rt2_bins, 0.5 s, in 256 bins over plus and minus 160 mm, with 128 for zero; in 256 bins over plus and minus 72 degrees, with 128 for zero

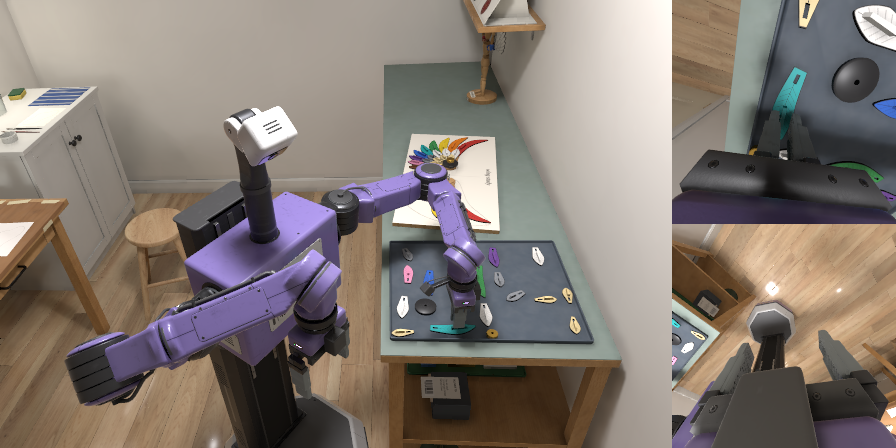R 376 -196 1151, 0 0 -100, 0 -100 0, 94. L 415 267 891, 0 0 -100, -65 76 0, 16. Base. Camera 791 -614 1893, -52 61 -59, 79 61 -6

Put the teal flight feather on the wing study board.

0 128 128 128 128 128 128 0 128 127 112 128 128 128 213 128 128 128
